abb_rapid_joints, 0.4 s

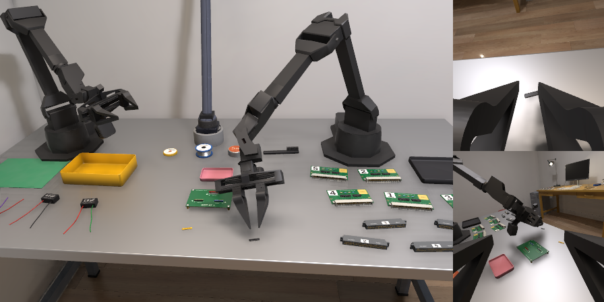R joints 59 -23 160 -1 -43 -174, 233 -173 193, 50 86 -7, 86 -50 -10, 66. L joints 50 27 101 118 -45 87, 478 178 37, 70 15 -70, -1 -98 -22, 18. Camera 1103 215 526, -88 -13 -45, -12 99 -5
T_ROB_R: MoveAbsJ [59.4,-23.3,160.3,-0.9,-43.0,-173.7], vmax, fine, tool0;
T_ROB_R: g_MoveTo 66.0;
T_ROB_L: MoveAbsJ [49.5,27.4,101.3,117.9,-45.5,87.3], vmax, fine, tool0;
T_ROB_L: g_MoveTo 17.6;

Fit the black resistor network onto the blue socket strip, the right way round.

T_ROB_L: MoveAbsJ [49.8,27.2,101.8,117.0,-45.3,85.1], vmax, fine, tool0;
T_ROB_L: g_MoveTo 26.0;
